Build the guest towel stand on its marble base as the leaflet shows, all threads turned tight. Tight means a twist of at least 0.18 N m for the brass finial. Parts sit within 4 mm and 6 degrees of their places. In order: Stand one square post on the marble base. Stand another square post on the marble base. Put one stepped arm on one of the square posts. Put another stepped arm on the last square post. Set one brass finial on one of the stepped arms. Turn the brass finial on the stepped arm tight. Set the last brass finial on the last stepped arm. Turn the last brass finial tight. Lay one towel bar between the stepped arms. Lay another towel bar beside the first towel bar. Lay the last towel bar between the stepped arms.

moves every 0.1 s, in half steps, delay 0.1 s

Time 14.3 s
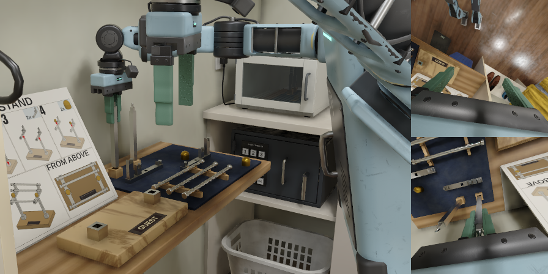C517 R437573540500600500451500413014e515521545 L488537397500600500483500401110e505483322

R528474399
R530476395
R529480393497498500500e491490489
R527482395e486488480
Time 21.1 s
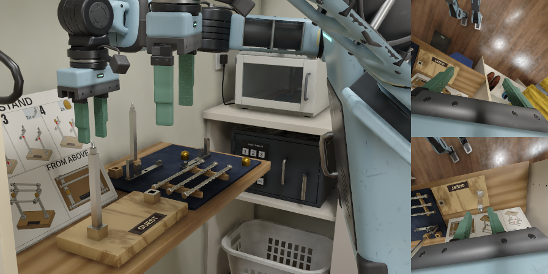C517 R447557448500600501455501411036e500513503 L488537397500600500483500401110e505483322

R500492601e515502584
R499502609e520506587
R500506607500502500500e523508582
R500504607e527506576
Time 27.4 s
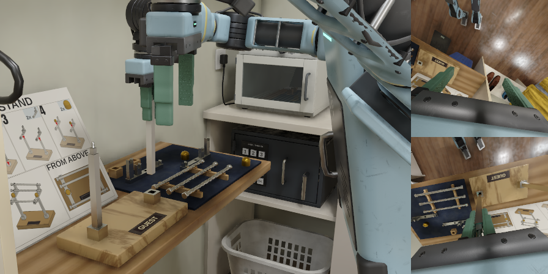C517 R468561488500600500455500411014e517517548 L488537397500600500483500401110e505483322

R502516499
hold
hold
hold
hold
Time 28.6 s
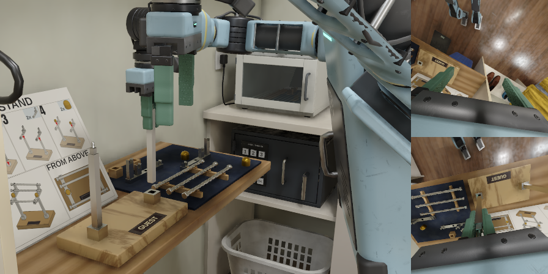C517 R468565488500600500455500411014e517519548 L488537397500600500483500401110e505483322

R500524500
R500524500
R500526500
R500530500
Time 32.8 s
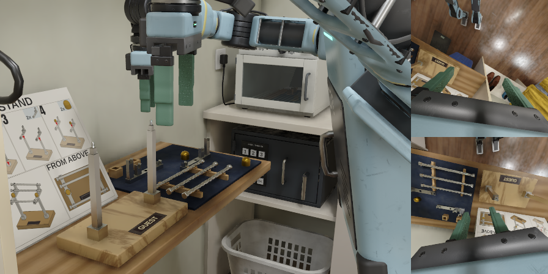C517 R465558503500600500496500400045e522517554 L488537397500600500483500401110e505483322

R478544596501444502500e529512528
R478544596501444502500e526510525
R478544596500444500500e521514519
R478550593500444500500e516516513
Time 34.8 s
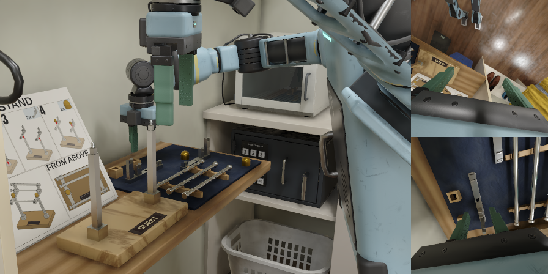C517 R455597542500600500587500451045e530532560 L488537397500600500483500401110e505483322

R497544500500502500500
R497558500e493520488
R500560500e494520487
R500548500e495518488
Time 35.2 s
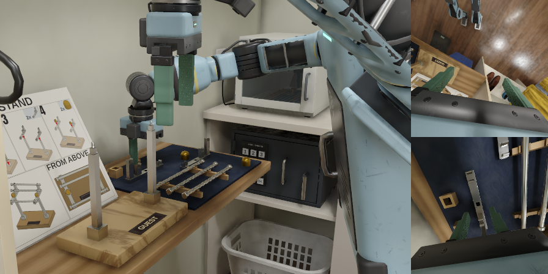C517 R455607542500600500587500450045e529536559 L488537397500600500483500401110e505483322

R501534502
R500518500
hold
hold
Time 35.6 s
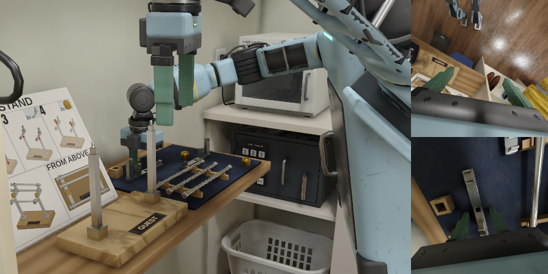C517 R455613542500600500587500450045e528539557 L488537397500600500483500401110e505483322

R500498500500500500460
R500500500500500500460
R500500500500500500460
R500500500500500500469
hold
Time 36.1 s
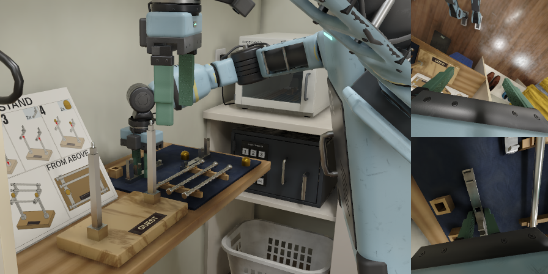C517 R455613542500600500587500450018e528539557 L488537397500600500483500401110e505483322

hold
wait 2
R500490500
R500478500500502500500
R500452497500510500500
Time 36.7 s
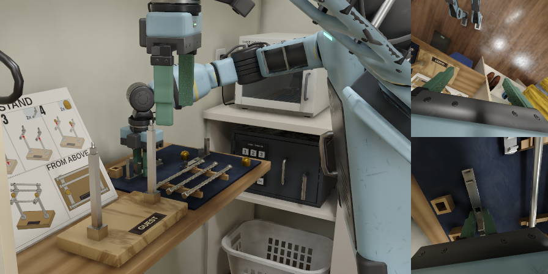C517 R455612542500600500587500450017e528539557 L488537397500600500483500401110e505483322

R501428494500520500500
R497412484500528500500
R496410470499534498500
R495412453499536498500e486462496
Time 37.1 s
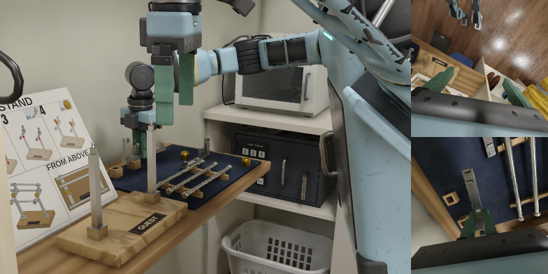C517 R455596539500600500577500436017e529533559 L488537397500600500483500401110e505483322

R493418441500536500500e481462490
R492420431500536500500
R491422427499536498500
R492424424499536498500
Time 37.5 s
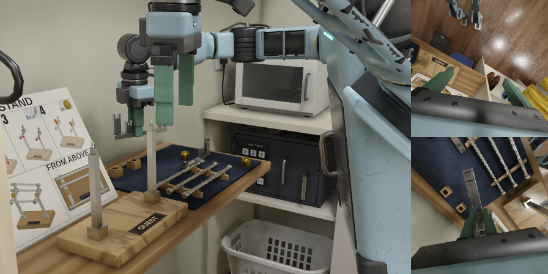C517 R453578526500600500557500418017e526526557 L488537397500600500483500401110e505483322

R490426422500536500500
R490434422500536500500
R491438420500536500500e466468458
R491446417500538500500e465468454
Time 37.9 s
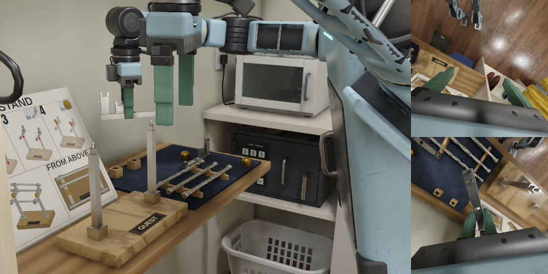C517 R452562509500600500532500405017e518520550 L488537397500600500483500401110e505483322

R491454414500538500500e465474448
R492462411499536498500e464480444
R490466410500536500500e465480438
R491474407500536500500e468484433
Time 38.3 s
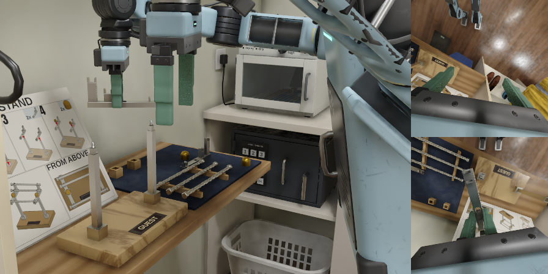C517 R450553490500600500505500400017e511514539 L488537397500600500483500401110e505483322

R488476401498536501500e470484426
R490486400498536501500e472488422
R489496398500536500500e474492418
R487500396500536500500e479492411
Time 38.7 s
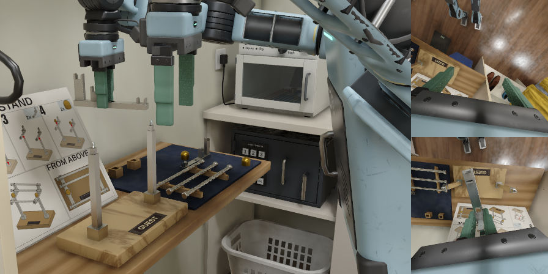C517 R448549469500600500478500403017e504511523 L488537397500600500483500401110e505483322

R490506402500534500500
R495516437498524501500
R498532476498514501500
R499528498
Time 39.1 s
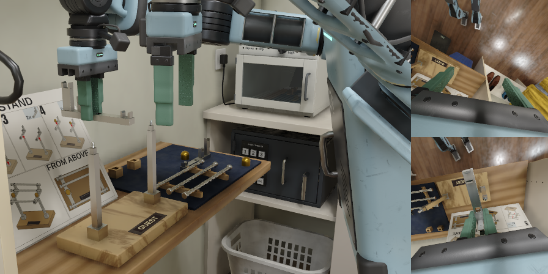C517 R446552451500600500457500410017e500510506 L488537397500600500483500401110e505483322

R500514503500502500500
hold
hold
hold
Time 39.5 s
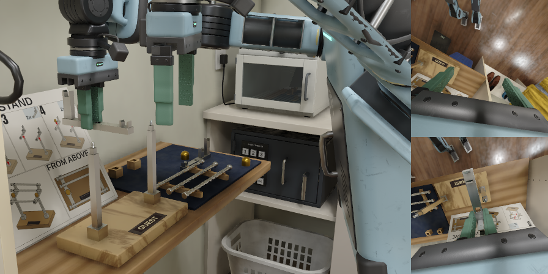C517 R446555452500600500455499411017e500512506 L488537397500600500483500401110e505483322

R500500500
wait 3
R499500496
R495504491
R490510482502500499500
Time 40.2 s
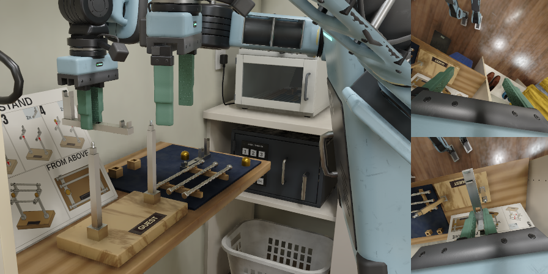C517 R446555451500600500455499410017e500512505 L488537397500600500483500401110e505483322

R489516478
R493522482
R498526494
R500526500
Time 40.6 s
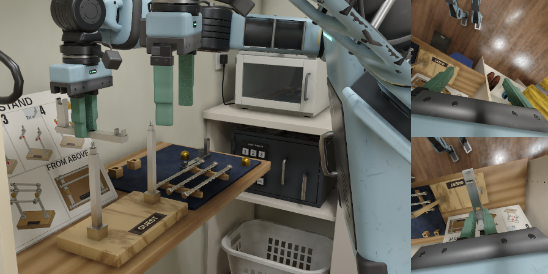C517 R444558447500600500456500410017e500514500 L488537397500600500483500401110e505483322

R501524502
R501522502
R500520500
R500514500
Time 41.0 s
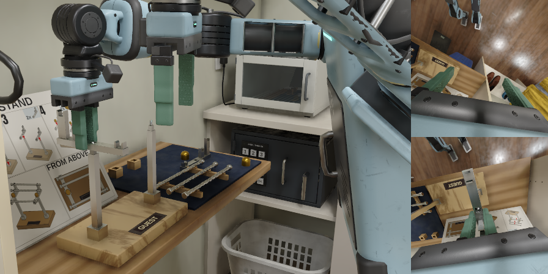C517 R444564447500600500455500410017e499517500 L488537397500600500483500401110e505483322

R502506499
hold
R500504500
hold
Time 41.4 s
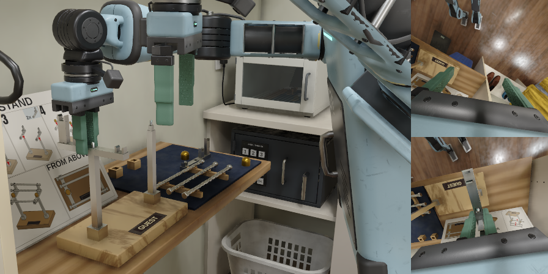C517 R444565447500600500455500410017e500518501 L488537397500600500483500401110e505483322

hold
R500504500502500499517
hold
hold
hold
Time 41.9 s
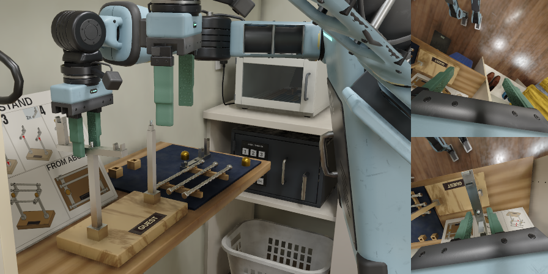C517 R444566447501600501455501410034e499518500 L488537397500600500483500401110e505483322

hold
hold
hold
R500492500
R500480500
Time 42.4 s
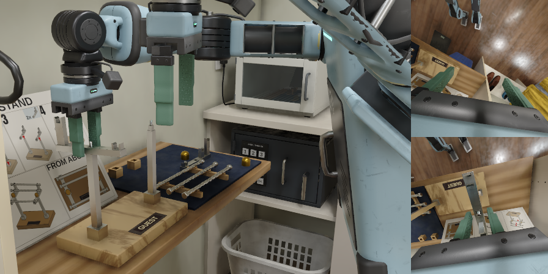C517 R444566447501600501455501410034e499518500 L488537397500600500483500401110e505483322

R500460500
R501446502500498500500e502464499
R505432512500488500500
R509430526500478500510
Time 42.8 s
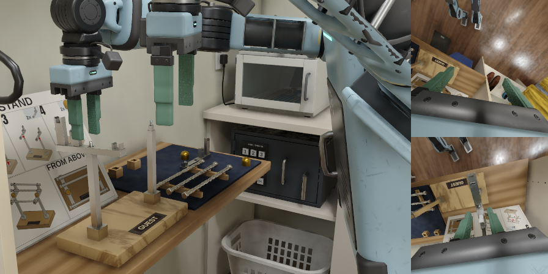C517 R444556448501600501457501410034e500514500 L488537397500600500483500401110e505483322

R521456557500472500500
R533490584500468500500
R537512599499470498500
R539516600499470498500e529514608
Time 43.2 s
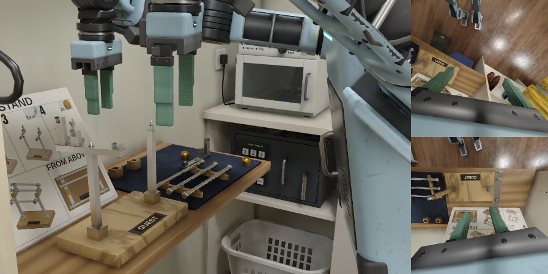C517 R450549462500600501478501403044e501510513 L488537397500600500483500401110e505483322

R539516598500470500500e536510600
R540518596500470500500e542514595
R540520596499470498500e545518590
R538520596500470497500e549516581
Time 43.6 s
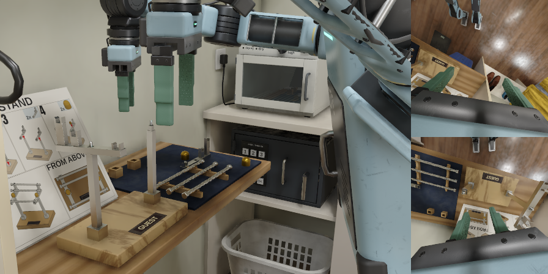C517 R458553483499600500500500400044e509513536 L488537397500600500483500401110e505483322

R538524596502470499500
R538526596500470500500
R538530596500470500500
R536532594500470500500
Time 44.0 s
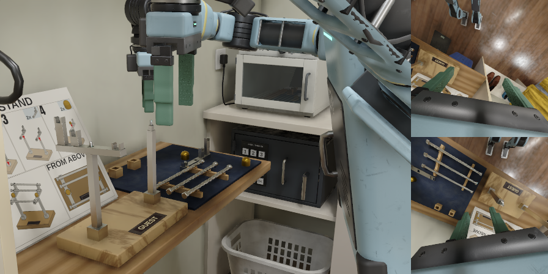C517 R466558504500600500523500403044e521517553 L488537397500600500483500401110e505483322

R536534594500470500500
R537536592502470499500
R537540592502470499500e569508546
R535542590500470500500e570506541
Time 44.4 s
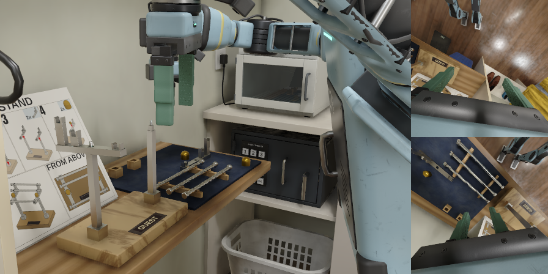C517 R474566525500600500545500411044e536521566 L488537397500600500483500401110e505483322

R537544592500470500500e569510536
R535546590500470500500e567510531
R534548589500470500500
R533546587500470500500
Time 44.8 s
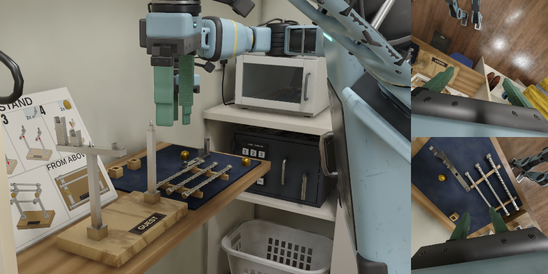C517 R482576545500600500564500423044e551523574 L488537397500600500483500401110e505483322

R536548587500468500500
R536548587500468500500
R534548589501470502500
R532548583501472502500
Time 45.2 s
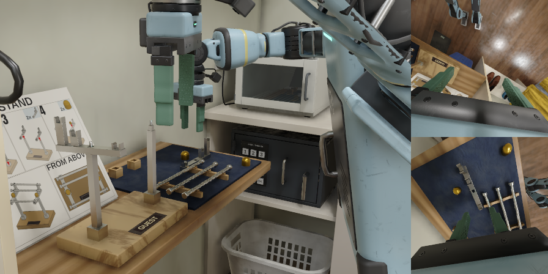C517 R489586564500600499580500440044e564525578 L488537397500600500483500401110e505483322

R522546552500480500500
R508540519500488500500
R500526503
R499514498
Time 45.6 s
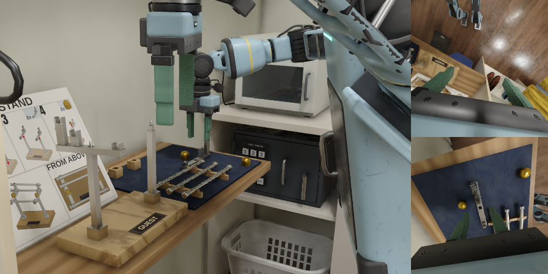C517 R493596573499600499587500451044e569526579 L488537397500600500483500401110e505483322

hold
hold
hold
R500506500
R500514500502500499500
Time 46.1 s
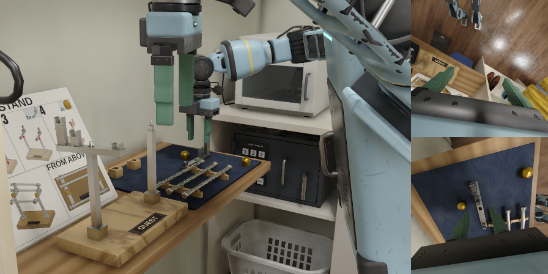C517 R493597573499600499587500451044e569527579 L488537397500600500483500401110e505483322

R499530498502502499500
R499542498502502499500
R500554500e486510496
R500556500
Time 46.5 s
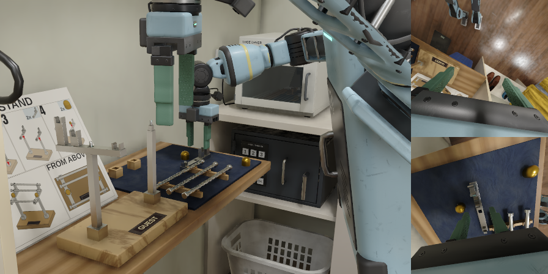C517 R493603573500600500587500450044e567529579 L488537397500600500483500401110e505483322

R500544500
R502530499
R500516500
R500508500
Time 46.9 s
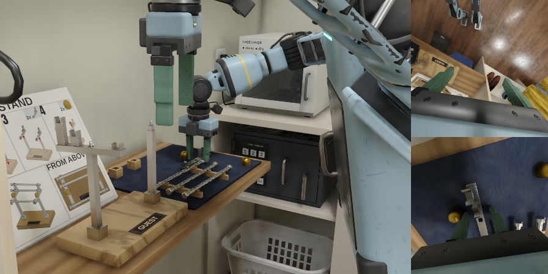C517 R492613573500600500587500450044e565531578 L488537397500600500483500401110e505483322

R500504500
hold
hold
R501500502500500500460
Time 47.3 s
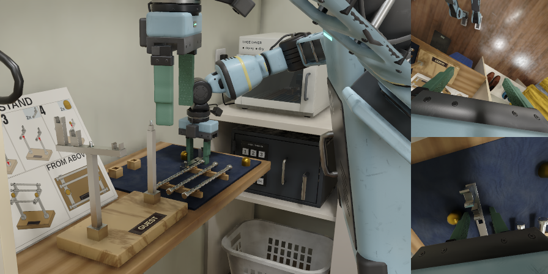C517 R492614573500600501587500450044e565532578 L488537397500600500483500401110e505483322

R501500502500500500460
R500500500500500500460
R500500500500500500472
hold
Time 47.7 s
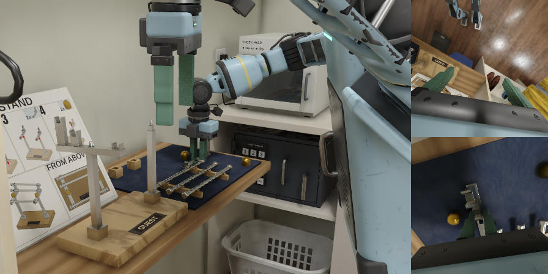C517 R492614573500600501587500450018e565532578 L488537397500600500483500401110e505483322

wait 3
R500492500
R500478500
R499452498500492500500
R499428498500480500500
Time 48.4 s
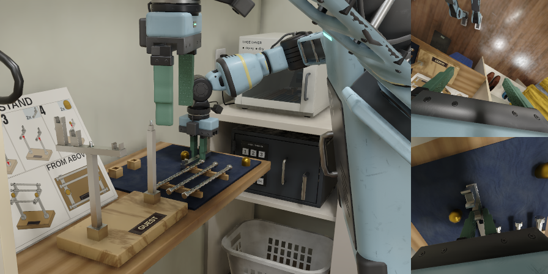C517 R493611573500600501587500451017e565531578 L488537397500600500483500401110e505483322

R497410500500472500500
R497402500499466498500
R495402494499464498500
R494408487500464500500
